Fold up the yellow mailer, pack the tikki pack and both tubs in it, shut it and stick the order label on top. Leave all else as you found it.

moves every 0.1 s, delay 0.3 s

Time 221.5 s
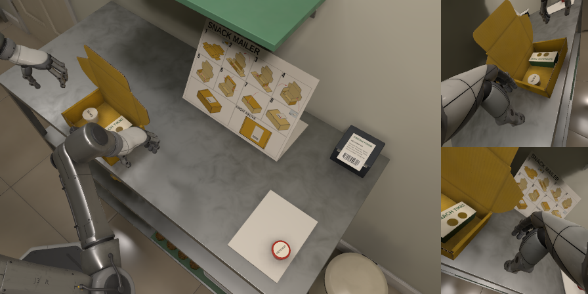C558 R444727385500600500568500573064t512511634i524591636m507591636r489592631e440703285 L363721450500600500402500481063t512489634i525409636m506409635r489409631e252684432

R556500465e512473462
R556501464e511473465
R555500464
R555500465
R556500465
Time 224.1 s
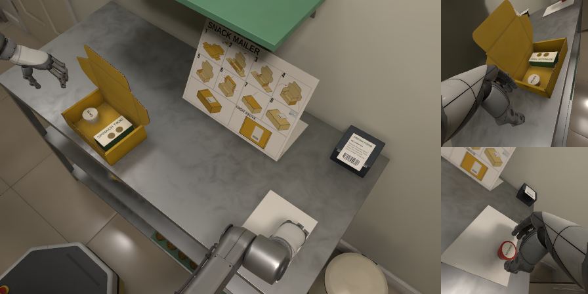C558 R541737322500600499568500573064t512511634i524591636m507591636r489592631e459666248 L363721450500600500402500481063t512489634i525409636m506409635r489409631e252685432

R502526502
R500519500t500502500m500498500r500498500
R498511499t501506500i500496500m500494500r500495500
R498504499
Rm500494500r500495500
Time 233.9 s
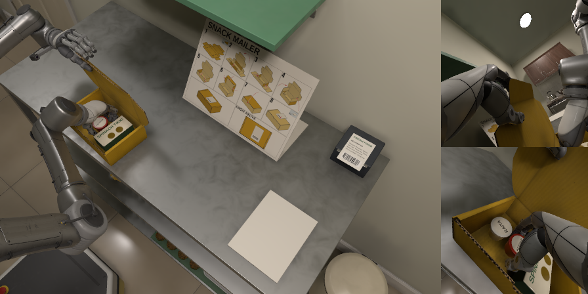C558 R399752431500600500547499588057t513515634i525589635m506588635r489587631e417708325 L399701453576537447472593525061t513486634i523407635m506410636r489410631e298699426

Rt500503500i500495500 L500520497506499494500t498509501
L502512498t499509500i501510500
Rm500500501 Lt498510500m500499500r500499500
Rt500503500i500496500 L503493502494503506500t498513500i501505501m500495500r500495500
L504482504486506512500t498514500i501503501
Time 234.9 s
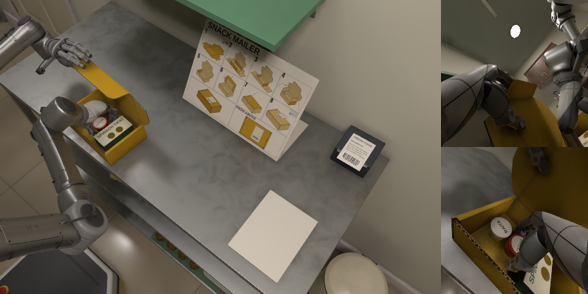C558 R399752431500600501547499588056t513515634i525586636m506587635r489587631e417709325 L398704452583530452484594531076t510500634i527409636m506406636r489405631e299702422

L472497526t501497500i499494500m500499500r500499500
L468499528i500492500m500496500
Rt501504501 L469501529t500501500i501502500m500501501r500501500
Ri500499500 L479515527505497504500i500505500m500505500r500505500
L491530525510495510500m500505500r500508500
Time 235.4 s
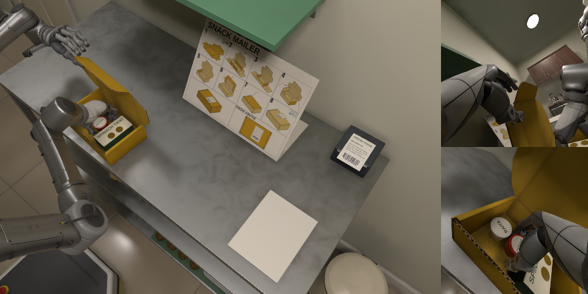C558 R399752431500600501547499588056t513515634i525586636m506587635r489587631e417709324 L390701461574535442467593514056t513484634i524413635m506410635r489405631e295696429

Ri499500499 L497539524512494513500t501496500i500504500m500505500r500505500
L498540523513493513500t501496500m500505500r500505500
Ri500502500 L502541516512493511500t500495500m500501500r500504500e512485510
Rt501503499 L507540507510494510500t500501500m500501500r500501500e513491506
Rm501500500 L512531488507497507500t500499500i500501500m500501500r500501500
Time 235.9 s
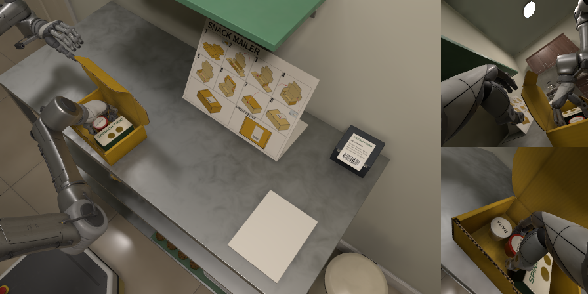C558 R399752431500600500547500588055t513515635i525585635m506587635r489587631e417708325 L381713476572548451456587521055t513485634i525414635m506413635r489412631e296688437

L515519469t500501500i500499500r500501500
Rm501500501 L509509472t500499500i500499500
L503501488
hold
Li500501500
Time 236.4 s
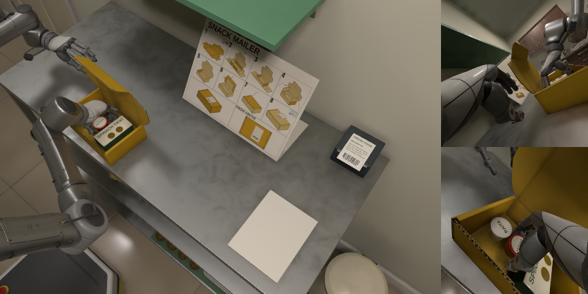C558 R399752431500600500547500588056t513515634i525586635m507587635r489587631e417708324 L385732476568564464443576530050t513482634i525417635m506416635r489415632e296690434

hold
L500499498
Rm500499501 L498499494
Ri500501501 L493499485
L490497478i500499500
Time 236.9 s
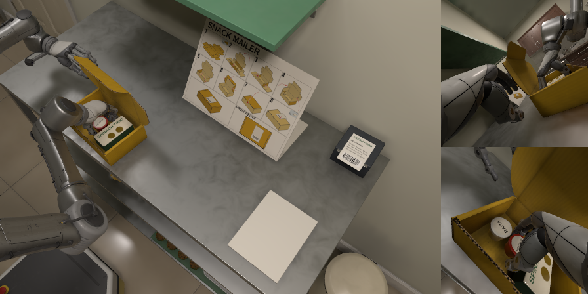C558 R399752431500600501547499588056t513515634i525586635m507587635r489587631e417708324 L386733473568564465443576530049t513482634i525417635m506416635r489416632e295693432

L493492476
Rt500503501 L499487476
Ri501502500 L504483477
L507483480i502495501
Rt500501500i501503499 L508487485i502494501
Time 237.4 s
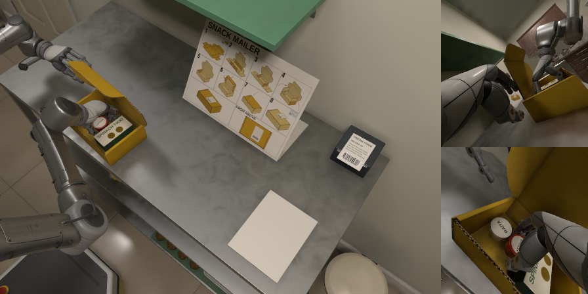C558 R399752431501600501547499588054t513516634i525586636m507587636r489587631e417709324 L382731466568565465442576530048t513482634i524419635m506416635r489416632e285699426

L507492490i502493501
Ri499500500
R499494497t500503500i499496500m500497500r500497500 L500502501i501494500
R498468496i499498500m500499499 L495509510i501494500
R502445492502498500500t500508499i500496500m500497499e516490504 L492515517
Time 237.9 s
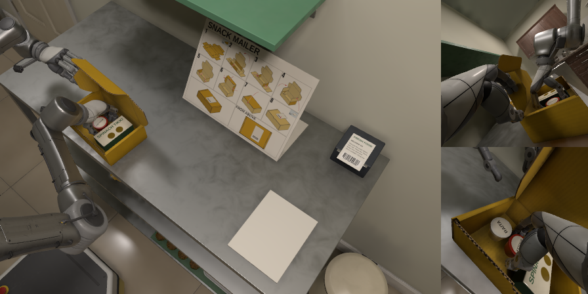C558 R399752431500600500547500588055t513516634i526588635m506587636r489587631e417708325 L384725458568565465442576530048t513482634i525419635m506416635r489416632e280703422

R509441483504493499500t501512498i500494499m500496499e528488493 L493517520i500499500
R520454472506486499500t500498500i500498500m500499501 L487512511501501502500i499501500
R532473462509480499500 L470504494503503506500i499503500
R539487454512476499500 L461497478506507511500i499504500e458497498
R539491451513474499500 L469493468509511517500
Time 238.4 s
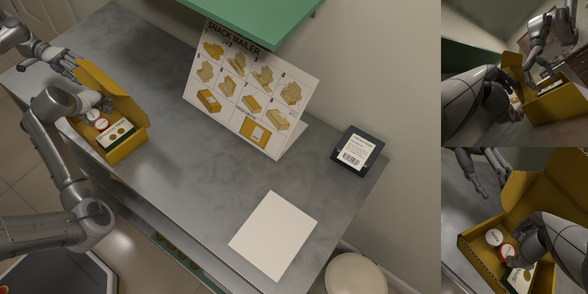C558 R400734428501600503543497590043t514524634i525583635m507583635r489584631e424706323 L382731464568564464443577529051t513482634i526412636m506416635r489416632e284700425

R541492452514474499500e548463420 L482492464511513521500
R542495456514475500500e545451427 L490492462511514522500
R544498463515477501500 L502494458511513521500
R544502474518479504500 L521496452512511519500
R545506484521482507500 L535496447513510517500
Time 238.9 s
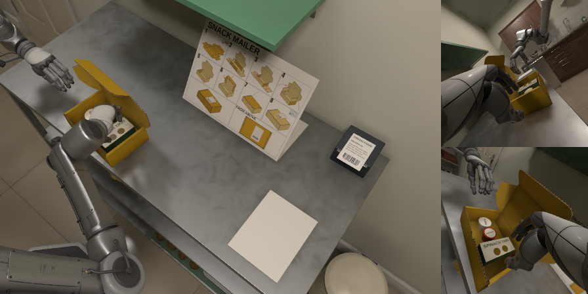C558 R419725406498597525501475597049t513518634i525583635m507583636r489584631e448695286 L367731454546582466433557547049t513482634i525416636m506416635r489416632e267697426

R548508491523485509500 L540496447513509515500
R551509497522487510500e527451538 L540500449512508513500
R552510505521488509500e512484551 L539509452510506511500
R543512516517488507500 L532514460507504508500
R530511531509492503500 L517512478
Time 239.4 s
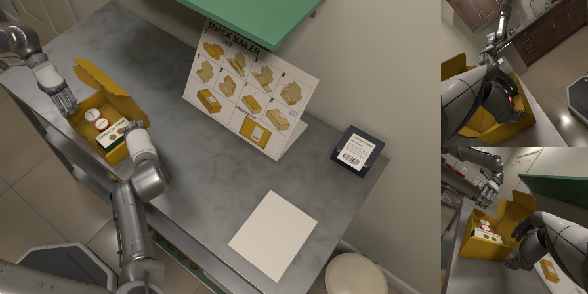C558 R441727395478582553471443577049t513518634i525583635m507583636r489584631e467664271 L377730428508598482431518570049t513482634i525416636m506416635r489416632e276693432

R516509536503497501500 L503510494
R504503523 L497509501
L498508502
Lt500502500
hold
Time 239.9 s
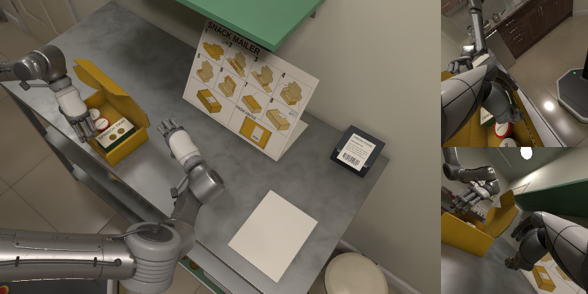C558 R461732406460564566468423555049t513518634i525583635m507583636r489584631e467666297 L390735413494600493435502576049t513482634i525416636m506416635r489416632e292695430

hold
Lt500502501
R499499501
hold
R491499504 Lm500500501
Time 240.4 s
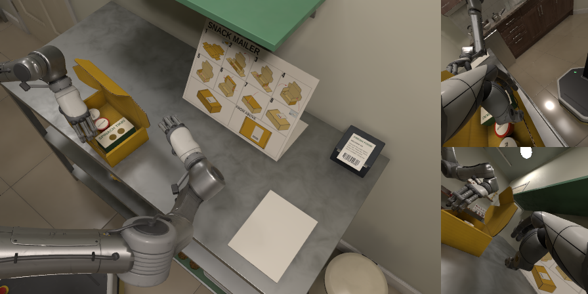C558 R461732408461564566468423555049t513518634i525583635m507583636r489584631e467667299 L391736413495600494435501576049t513482633i525416636m506417635r489416632e293695430

R477500510500502500500
R470500506
R472498493
R475496486
R474493488 Lm501499501
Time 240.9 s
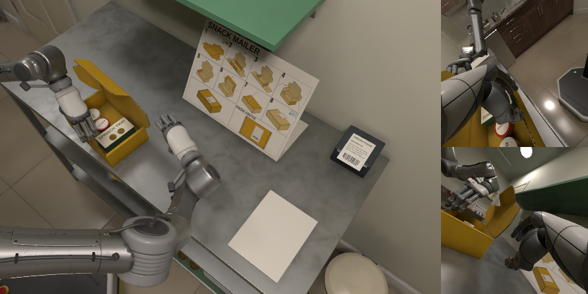C558 R457733410461564566468423556049t513518634i525583635m507583636r489584631e467668299 L391735413495600494435501576049t513482634i525416636m506417635r489416632e293695430

R474489494e502497488 Lt499503501
R474484501i502503501e502495493
R478483506i502505501
R483485508i503507501 Lm500498501
R488490506
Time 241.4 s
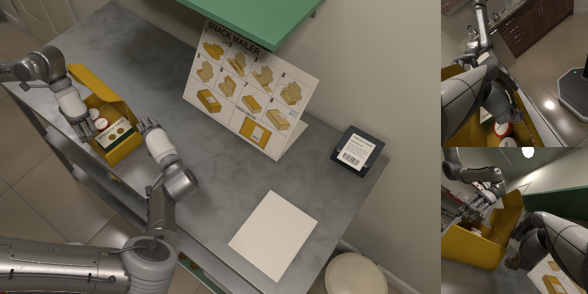C558 R443730405462564567469423556048t513518634i523580635m507583636r489584631e467668289 L390735413494600493434501575049t513482634i525416636m507417635r489416632e293695430

Ri502507501
R502502499i501507501 L497501499498501499500
R511510495i500506500 L497488498498502499500m499498501
R518515494 L493478506494500497500t499505500i500498500m499496501r500498500
R520516495 L486476521485496493500t500501500m500498500e481499502
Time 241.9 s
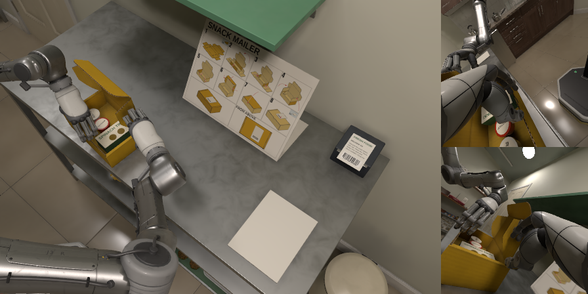C558 R436724408462564567469423556049t513518634i526582635m507583636r489584631e467667288 L391735413495600494434501575048t513481634i525416636m507417635r489416632e293695430

R515506498499498504500t500498500i500502500m500502500r500502500 L480480533477492489500t500500499m500499499
R507488502497494513500i499500500 L478482537475491488500m500501499
R504474505496492519500i499498500 L478482538475491488500
R503471506496491521500 L479483537475490488500
R502470505496491522500i500498500 L479484536475490489500
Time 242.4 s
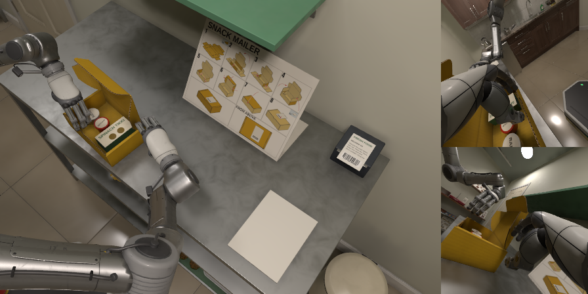C558 R445730405459563566470422555052t513518634i526588636m507584636r489584631e467667291 L386726420504597474432522570055t513485635i525415636m506414636r489414632e286695431

R500468505496491521500 L479484535476491489500
R497462503498493517500e503486516 L479484535476491488500
R491455501499496510500e508476502 L480484534476491488500
R491462499e508480495 L487480535478491490500
R495480498500499501500e503491498 L501473537482493492500
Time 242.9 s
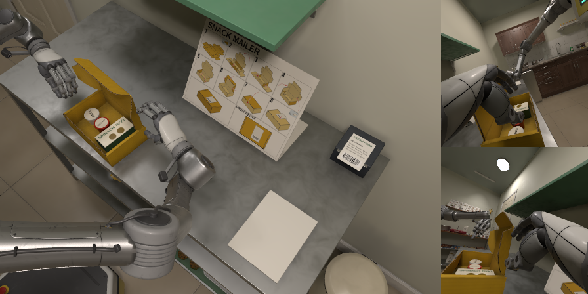C558 R446716408431548554490419558054t513516634i525586636m507585636r489586631e469661302 L378717436528576441431559542054t513485634i525414636m506414635r489414632e277696429

Re499501502 L521473536488496494500
L542480531494498497500
L542487520
L522493507
hold
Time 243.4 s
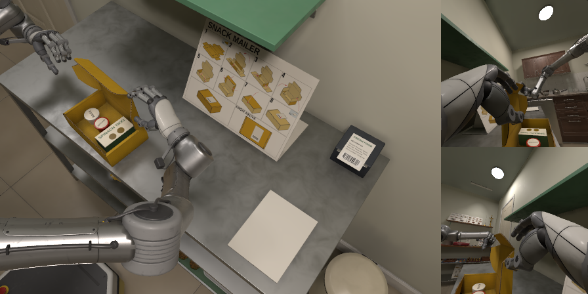C558 R442700408422539549497419559053t513516634i525586636m507585636r489586631e472653300 L376703457550541423441580504054t513485634i525414636m506414635r489414632e285693432

hold
hold
hold
L501500500
R501501500 L501500500
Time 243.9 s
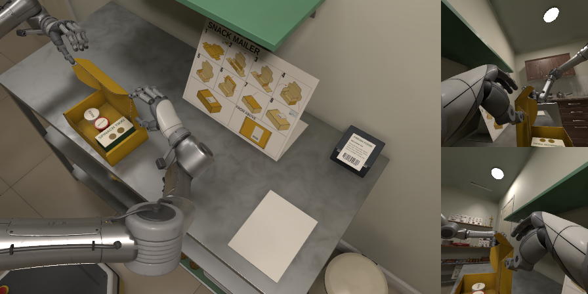C558 R443700408422539549497419559053t513516634i525586636m507585636r489586631e472653300 L387700462550539423441581503054t513485634i525414636m506414635r489414632e297688437

R500501499 L499500500
hold
R499499499
hold
hold
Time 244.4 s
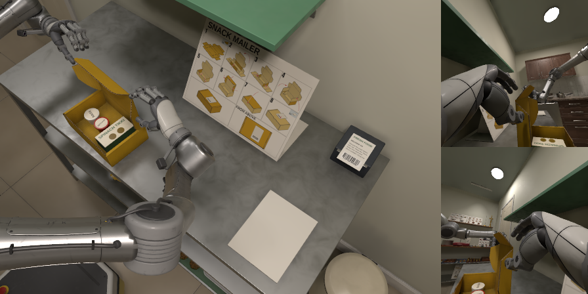C558 R443701408422539549497419559053t513516634i525586636m507585636r489586631e471654300 L388701463550539423441581503054t513485634i525414636m506414635r489414632e298687437

R493501505 L505501493
R484504514501500499500 L512504484501499499500
R478508519502499498500 L516507479502499498500
R476509518502499497500 L514509479503499498500
R480509513502500497500 L510509482503499497500t500499500
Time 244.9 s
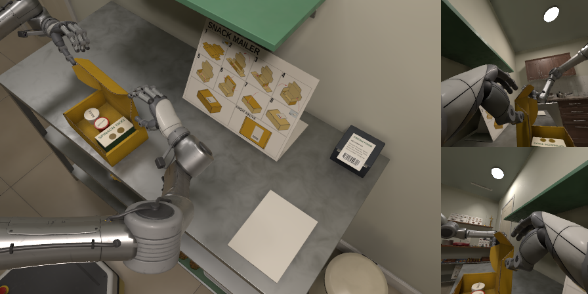C558 R441701410422539549497419559053t513516634i525586636m507585636r489586631e471654301 L389701461551539423441581503054t513485634i525414636m506414635r489414632e298688436

R485508506503500497500 L505508486503500497500
R487507497507500494500 L497507486506500494500
R485507488512500489500 L489507484511500489500
R482509483514500486500e499508489 L484509481514500486500e486514489
R482511482515500486500i500498500e499509489 L483510481515500485500i500502500
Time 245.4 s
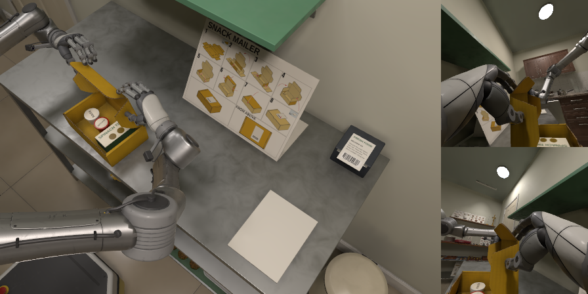C558 R432706417424541550491416554054t513516634i525587636m507585636r489586631e468660308 L395706453553541426445583507054t513485634i525413636m506414635r489414632e299694431

R482513483516500486500e497512489 L484512482515500485500
R483514484516500485500i499497500 L485514483515500485500t500499501i500503500
R484516485516500485500 L485516484515501485500
R485518486516500486500i499496500 L486518485515501485500
R487520487516499486500 L488520485515501485500i499503499
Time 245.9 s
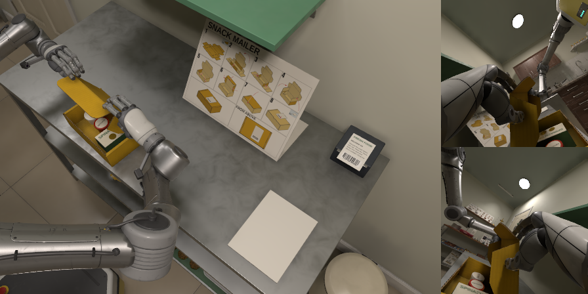C558 R425711410434544561471410534054t513516634i525588636m507585636r489586631e468665301 L388711445564544437465590528054t513484634i525413636m506414635r489414632e291702424

R488521488515499485500i500496499 L489520486515501485500
R490520489508501487500i500496499 L489520489514500492500
R492519489497503490500i500496499 L490518491511498504500i500502500
R493515489488503493500i500496500 L490514492506496513500t500499499
R493510489484504495500 L490510493503496516500
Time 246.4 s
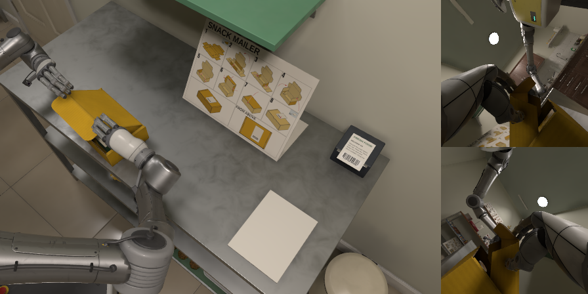C558 R417722402447541574444417507054t513516634i525587635m507585636r489586631e465672295 L380721437576541450491583555053t513484635i524415635m506414635r489414632e287708416

R494507491482505497500 L491507494502496517500i500500501
R494507491482504498500 L492507494501495517500t500501500i500499500e480496502
R495510492485504498500 L492510494500495515500e484497501
R494515493489503499500m500500499 L492515494500497511500i500499500
R495513494493501499500i500501500 L494513494501499507500
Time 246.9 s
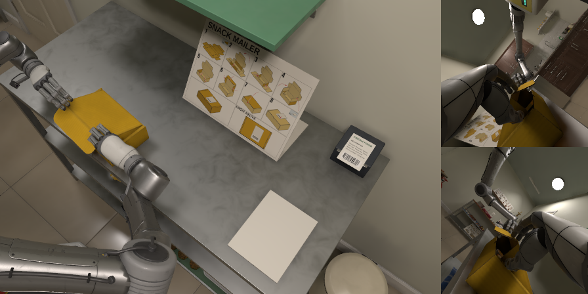C558 R414729397458564564438428531053t513516634i525584635m506586636r489586631e467669288 L376729434566564460467572561052t513483634i524416636m506414635r489414632e276710412

Ri500502500
R503490501i500503500m501498500 L501490503
R510473505500500500500e509478504 L504473511
R516463508 L507462517
R519461510m500499500 L509461520
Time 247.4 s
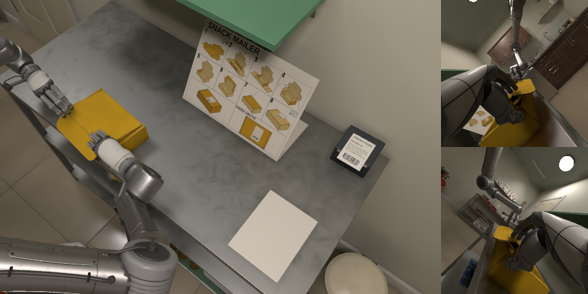C558 R413735394461573556438434543054t513516634i525584635m506587635r489586631e467667287 L373735432557573463454566560053t513484634i525415635m506414635r489414632e271709412

R506471500500500499500 L518472528502500506500
R482486481500500498500 L531487536506500516500
R466495469500501498500 L539496541510500522500
R461497467501501498500m500501500 L541498542511501524500
R460499483501500498500 L541508536509500520500
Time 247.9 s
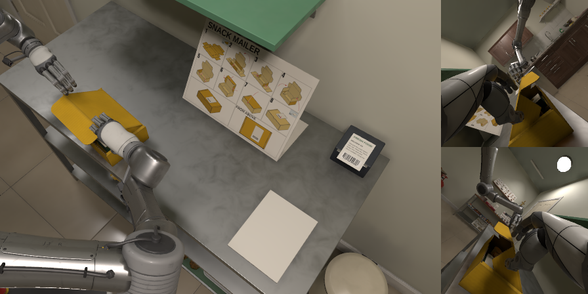C558 R418718396462574555437435543054t513516634i525586635m507585635r489586631e472654287 L380719445552578464450561562053t513484634i525415636m506414635r489414632e276702423

R460502508 L540524527507500513500
R461504526 L537537515505500507500
R464505534 L535542502
R473503526 L533541484
R487500511 L531534468
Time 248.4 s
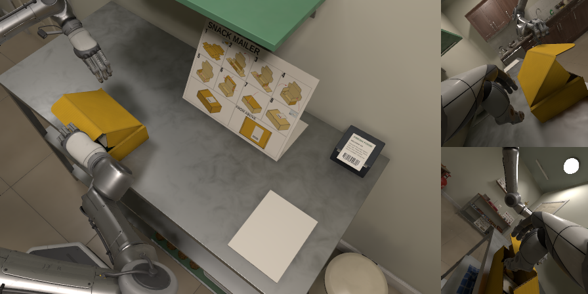C558 R397719390465575556436437543054t513516634i525586635m507586635r489586631e468664278 L401726464522594475436533569053t513484634i525415636m506414635r489414632e308681439

L522522468
L509509482
L500502495
hold
hold
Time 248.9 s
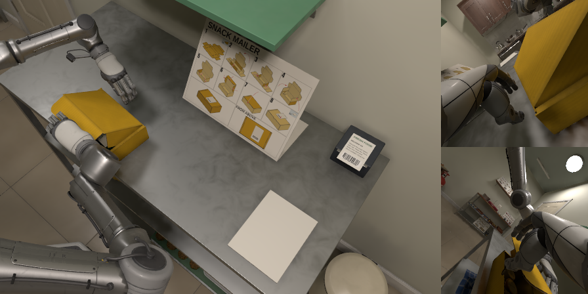C558 R389720399464575556436437543054t513516634i525586635m507586635r489586631e463675287 L417743454521595477435531570053t513484634i525415636m506414635r489414632e329680431

hold
hold
R498498498500500499500 L497497497
L496497497
hold
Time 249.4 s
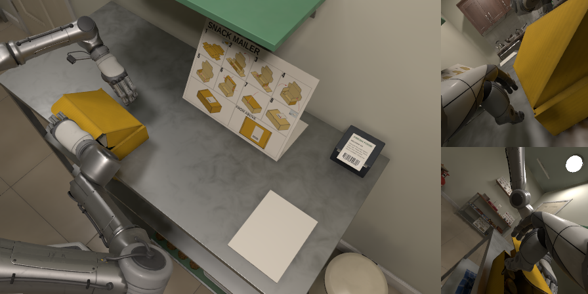C558 R389720399464575556436437543054t513516634i525586635m507586635r489586631e463675287 L417744454521595478435531570053t513484634i524415636m506414635r489414632e329681431

L498499498
hold
hold
R500503501 L497499497
R503509504 L495498495
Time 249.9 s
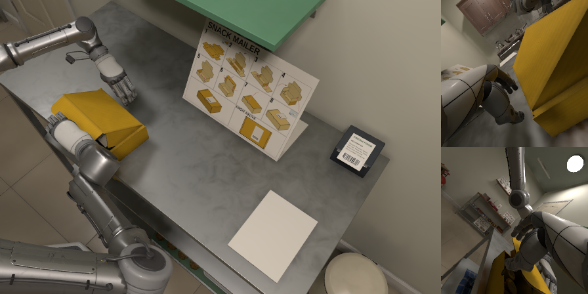C558 R389720399465575556435437543054t513516634i525586635m507586635r489586631e464675287 L416743454521595478435531570053t513484634i524415636m506414635r489414632e327682431

R504515506 L494498495
R503518505 L494499495
R503519504 L495500495
R504518504
R506517507
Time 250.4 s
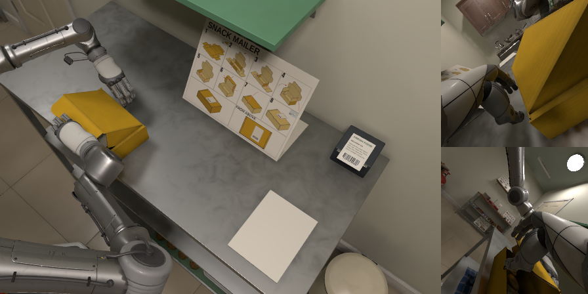C558 R390725401465575556435437543054t513516634i525586635m507586635r489586631e463675289 L415743452521595478435530570053t513484634i525415636m506414635r489414632e325684431

R508516510 Li501499500
R509515510
R507515509
R504517505r498497500
R500519500
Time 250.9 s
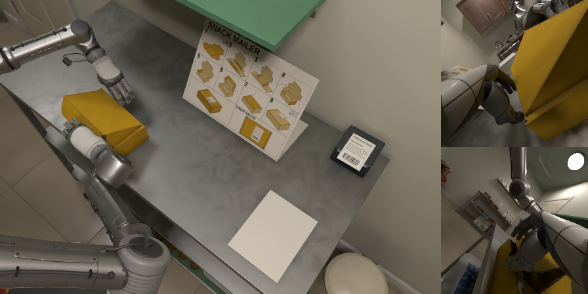C558 R393733403464575556435437543054t513516634i525586635m507586635r490588631e462678293 L414743452521595478435531570053t513484634i524415635m506414635r489414632e323685430

R498518498r498496500 Li502498500
R498514498t500498500r498495500 L498499498i503498500
R499507499
Rr498495500
R494499494
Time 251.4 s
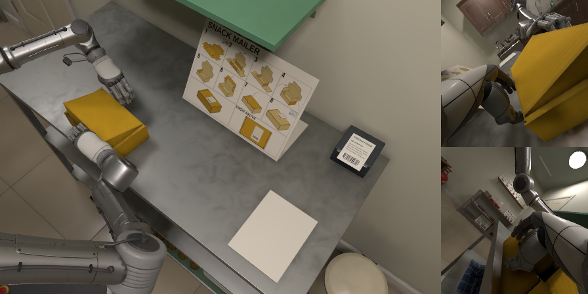C558 R394743405464575556435437543054t513516634i525586635m507586635r489588631e459681296 L414743452521595478435531569053t513484634i524415635m506414635r489414632e323685430

R486498484
R491494476r499496499 L500483499
R506486473r501501500 L503459501502500501500e496489511
R516483474r501503500 L500450492506499505500
R519484475r501503500e516474483 L492457475510498510500i499501500
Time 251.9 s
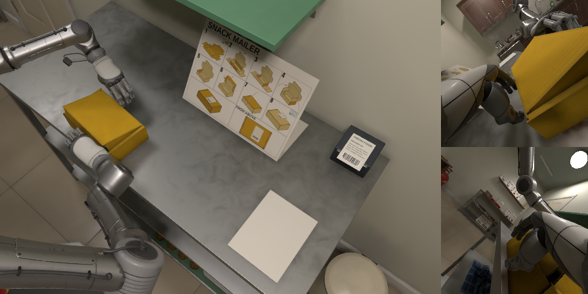C558 R391744401465575556435437543054t513516634i525586635m507586635r487584631e458684293 L414743452521595477435531569054t513484634i526414635m506414635r489414632e323685430

R524485474500502501500t500503500i500498500m500497500r501496500 L485466461512497512500
R538484470500507502500t501506500i500494500m500494500r501492500 L480472453511497512500i499501500
R550484466501511502500t501509500i500491500m500491500r500489500 L476482449509498510500
R555485464501512502500t502510500i500489500m500490500r500495500 L472497448
R555485465501513502500t500501500i500499500m499500500r500498500 L473510455500500502500
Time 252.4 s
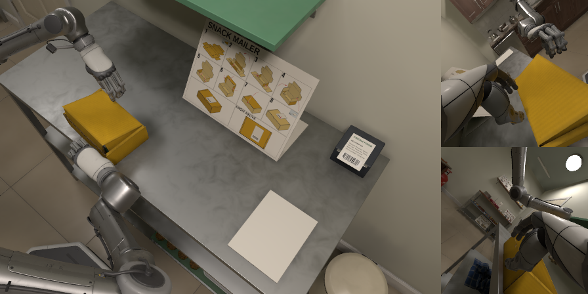C558 R402736386466575557437437545051t513517634i525585635m507585635r489583631e464674279 L410721441507600494429509570053t513484634i526414635m506414635r489414632e312686435

R555485467501513502500t500506499i500498500m500499500r500497500 L481517474499500501500
R554486467501513502500t500501500i500498500m500497500r500498500e497470466 L490520489
R555486467501514502500t501504500i500496500r500497500 L494521495
R557487467501515502500t500499500i500501500m499500500 L495521496
R558487469501517503500t500505500i500498500m500499500r500499500 L495521496
